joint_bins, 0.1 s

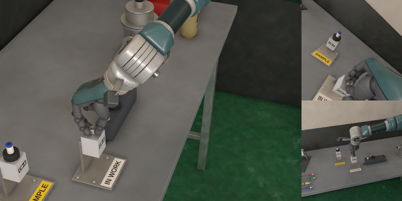R joints 96 17 -104 85 -121 73 -93, 640 32 132, 0 0 -100, 98 -18 0, 7, tips 15 35 124, 24 56 126, 6 58 125, -10 41 63, -21 39 57. Torso joints 700. Base. Camera 414 776 836, 10 -77 -63, -99 -14 1

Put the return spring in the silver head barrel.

128 128 128 128 128 128 128 11 128 126 129 128 128 128 128 128 128 128 128 128 128 128 128 128 128 128 128
